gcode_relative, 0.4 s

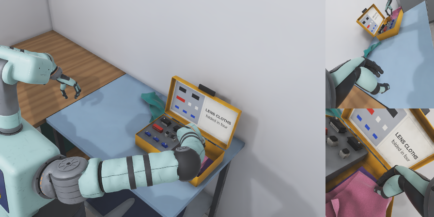R 612 -290 876, -1 0 -100, 100 1 -1, 0, tips 11 34 103, 16 46 104, 3 48 105. L 461 317 912, -5 -6 -100, -77 64 0, 29, tips 12 -19 104, 18 -60 105, 3 -60 105. Base. Camera -219 -754 1910, 60 47 -65, 65 -76 6

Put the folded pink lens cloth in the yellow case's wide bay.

T1 G91 G1 X25.7 Y0.3 Z-11.8 A-0.2 B2.3 C-0.2 S0.6
T2 G91 G1 X0.0 Y0.0 Z0.0 A0.0 B0.0 C0.0 S28.9
